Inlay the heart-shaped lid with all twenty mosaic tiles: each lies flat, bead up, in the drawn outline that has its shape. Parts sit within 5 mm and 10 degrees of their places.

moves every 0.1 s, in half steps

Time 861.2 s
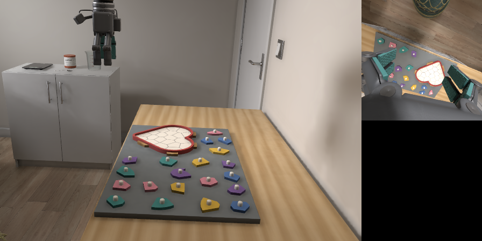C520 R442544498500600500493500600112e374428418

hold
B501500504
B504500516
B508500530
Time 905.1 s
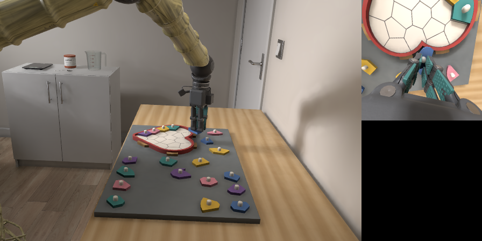C520 R518608537501600500546500589012e465485450

R383500497e477450488
R385502495499498502500e477454492
R389502495499498502500e478458498
R398502496499498502500e479464503
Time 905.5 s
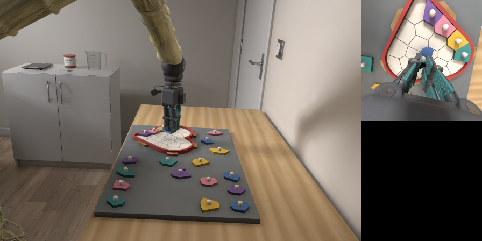C520 R492608536501600500544499590012e459474449

R412504496499498502500
R427508496
R439510499499498502500
R457510501e494492510
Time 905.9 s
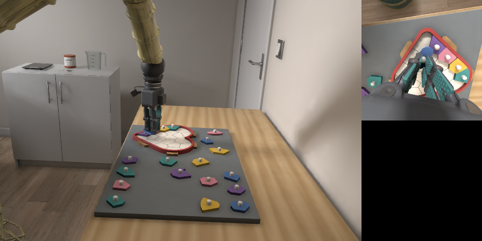C520 R475610535500600500542500591012e455468452

R469512499
R481512500
R490508501
R496506500
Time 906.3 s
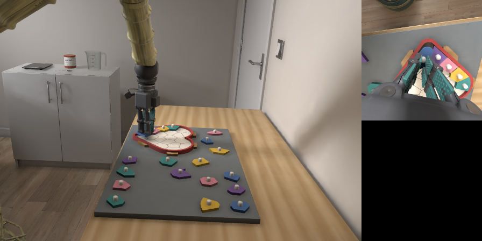C520 R471612535500600500542500591012e455468454

R498506499
R500504500
hold
R499500502
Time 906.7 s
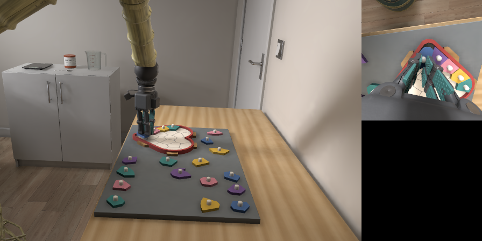C520 R471613535500600500542500591012e455468454

hold
hold
R501500498
hold
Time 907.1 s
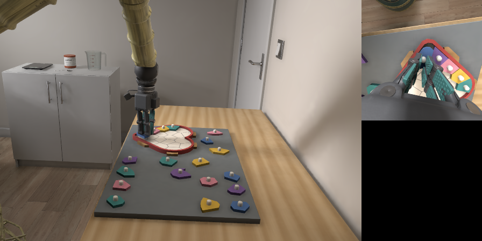C520 R471613535500600500542500591012e455468454

hold
R501500498
hold
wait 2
R499500502
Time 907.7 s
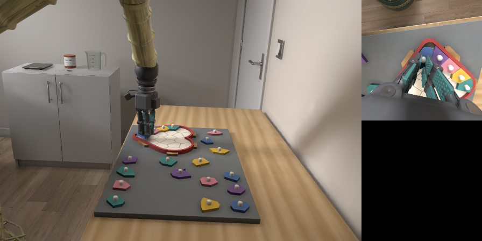C520 R471613535500600500542500591012e455468454

R498500503500498500500
R498502503
R499504502
R500508500
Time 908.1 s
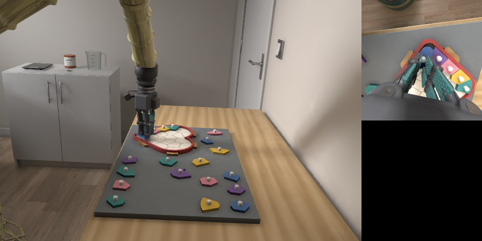C520 R471614535500600500541500591012e455469455

R498510499
R494508501
R491506506
R493504507
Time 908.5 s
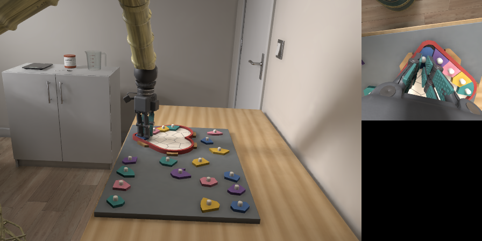C520 R470616536500600500542500591012e455469457

R496502502500500500510e505504496
R499500497502500501506
R500500500
R499502502500500500500
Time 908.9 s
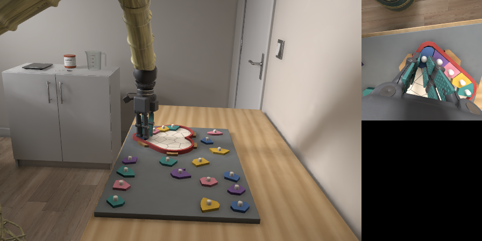C520 R470616536500600500542500591018e456470456

R499498502
R498484499
R499472497500500500512
R500472486
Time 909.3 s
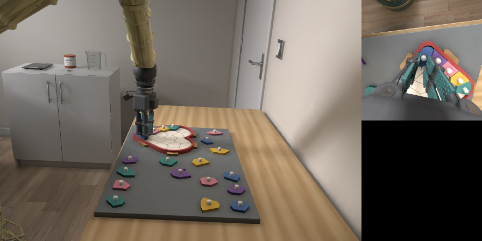C520 R470613536500600500542500591019e455468455

R498478473
R496482450e492484450
R496484424e489482429
R494490399e487480413
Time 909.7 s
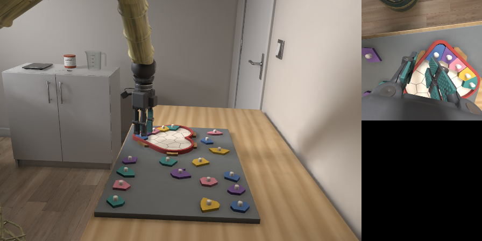C520 R469609525500600500542500591030e453464443

R493494381500502500500e484482399
R494496373e477486391
R493498370e472490387
R492498367e467494384
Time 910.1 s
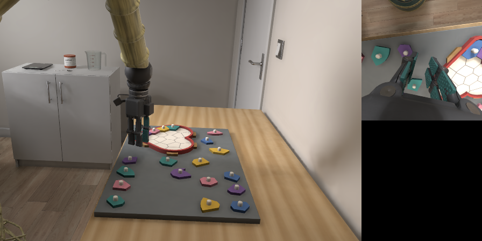C520 R467608497500600501542499591030e448461419

R492498367e461496383
R492500367497502501500e455500381
R494500368e448504384
R495502371e443504392
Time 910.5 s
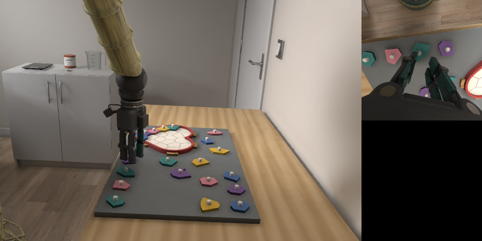C520 R466608468500600501543499590030e437461391

R494502375e439502402
R495502385497502498500
R495504397e450466478
R495512416e471448527
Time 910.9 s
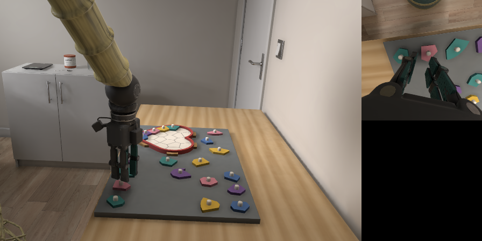C520 R464609442500600502543498590030e424460375

R497518434e491452551
R499518450497502501500e502464553
R500516462e506474546
R501512477e510484537
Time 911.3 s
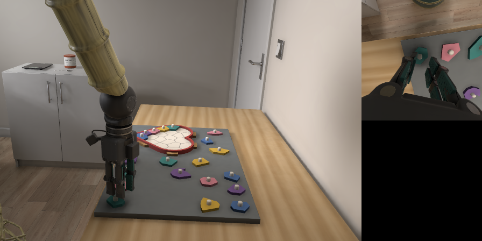C520 R463614430500600501544499590030e423452384

R499506490e508488529
Re505492518
hold
hold
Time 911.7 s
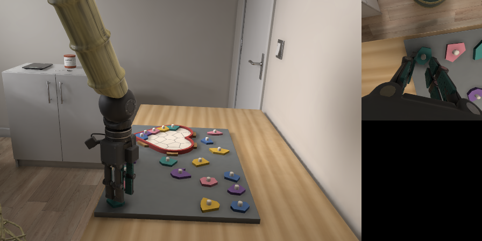C520 R463614428500600500544500590030e424450388

R501500503
R501500503
R497508501e509500515
R498516499e518500531
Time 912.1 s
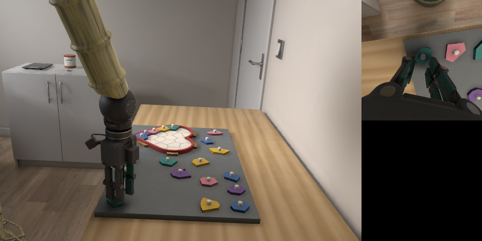C520 R463615429500600500544500590030e425450389

R500518500e520498536
R498512499500500500492e516498531
R498506499
hold
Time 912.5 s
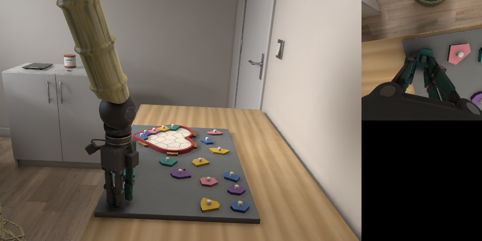C520 R463618428500600500544500590022e429450395

hold
R499500502500500500478
hold
hold
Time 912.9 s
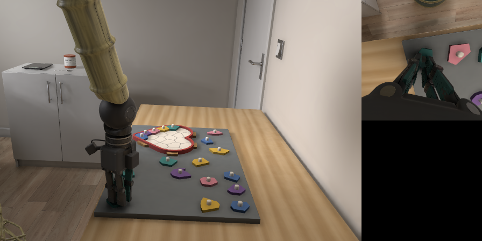C520 R463618428500600500544500590012e429450395

hold
R500496500
R500486500
R499474502
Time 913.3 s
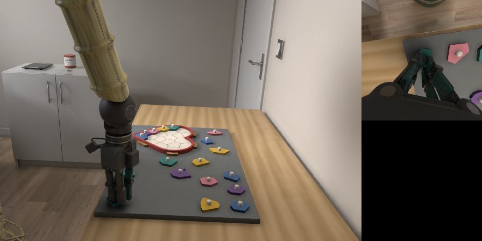C520 R463617428500600500544500590012e428449395

R499470513500494500500
R502472527500486500500
R506476549500476500500e499498502
R510480573500468500500e512506510
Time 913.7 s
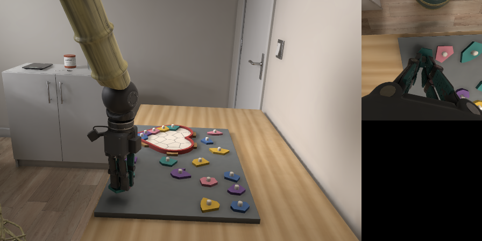C520 R464611437500600500531500595012e425447393

R512484596500456500500e526514522
R513488610500448500500e537520528
R513492620500444500500e545524538
R514496623502442501500e550530544
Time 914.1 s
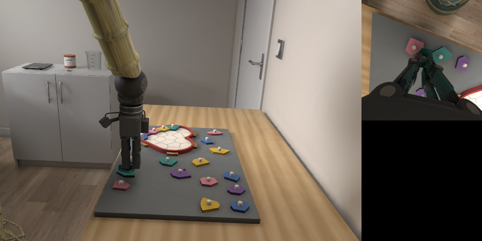C520 R468609461500600499492501600012e433451401

R515498626503442499500e550532548
R516498627503442499500e551534554
R516498627503442499500e550534558
R516500627503440499500e547536563
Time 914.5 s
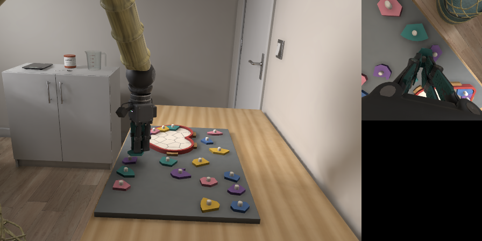C520 R471608489500600499449501586012e444457415

R515502626503440499500e544538569
R516502624503442499500e540538571
R516500624503442499500e538538574
R513502620502444501500e535540572
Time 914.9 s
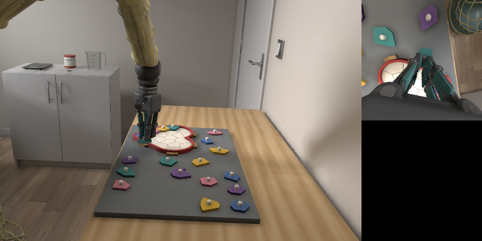C520 R474608517500600499417500556012e453466431

R513502610503450499500e531540567
R513504599503454499500e523536560
R510508580503462499500e520534553
R510512563503470499500e515530543
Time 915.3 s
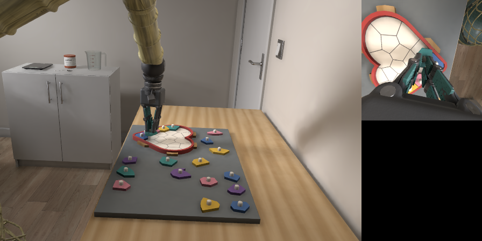C520 R477610537500600500404500526012e459474445

R508514548501478498500e511524535
R505514534500484500500e509520527
R501510520500490500500e506512516
R501508510501496498500
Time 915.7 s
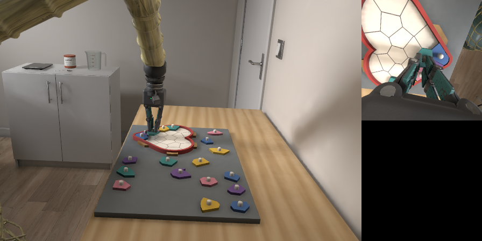C520 R478613543500600499401500516012e461478452

R501506503
R500504500
R500502500
R501500498
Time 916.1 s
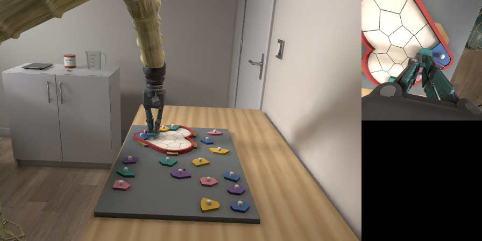C520 R478614543500600500401500515012e461479453

hold
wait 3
R499500502
R498498503
hold
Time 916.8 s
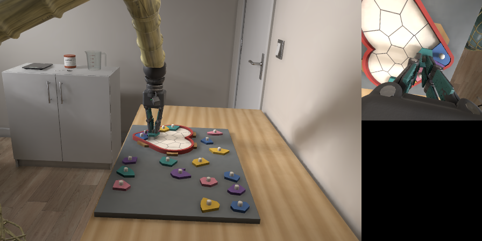C520 R478613543500600500401500516012e461479453

hold
R498500499
hold
R501500503
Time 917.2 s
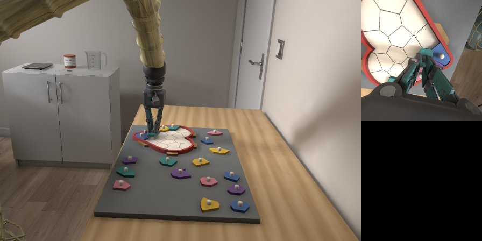C520 R478613543500600500401500516012e461479453

R501500506
R500502504
R499504502
R500506500
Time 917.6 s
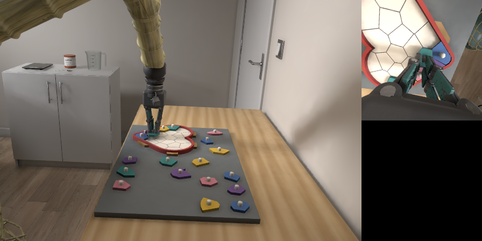C520 R478614544500600500401500516012e461479453

R500508500
R496508502
R495508504
R495506504
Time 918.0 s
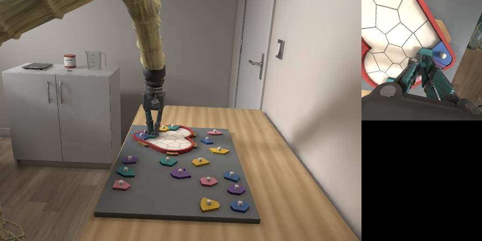C520 R478616545500600500401500516012e462480455

R496504502
R497502501500500500510
R499500502500500500506
R499500502
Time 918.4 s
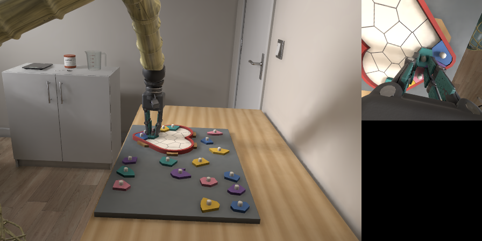C520 R477616545500600500401500516019e462480455

hold
R500492500
R500478500
R502470497500500500512
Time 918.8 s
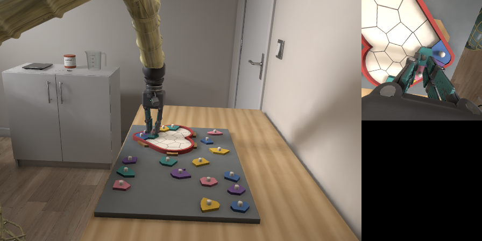C520 R477614545500600500401500516018e461479455

R508472488
R522480474500498500500e504502460
R539484458
R551486442499498502500
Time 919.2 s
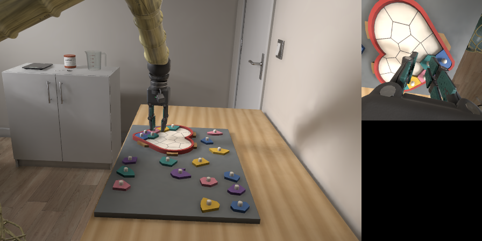C520 R484609537500600500401500515030e461478447

R561490430499496502500
R567496424e506518423
R571498419500498500500e506522421
R574500414500496500500e502522426
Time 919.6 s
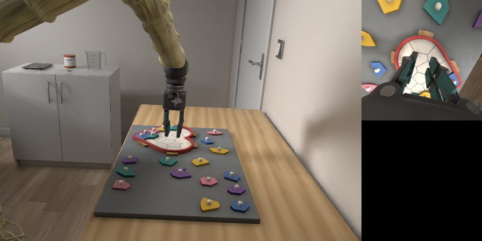C520 R499608520499600500401499512030e462481430

R572500418e501520432
R567502424499498497500e500522441
R561504430e499520450
R550510440498498499500
